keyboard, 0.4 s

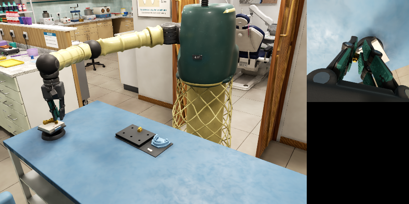R -442 486 961, 0 100 -1, -99 -1 -11, 14. Camera 611, -2 42 91, 100 4 0

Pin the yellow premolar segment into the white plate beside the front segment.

> a19 f1 w4 e6 x4
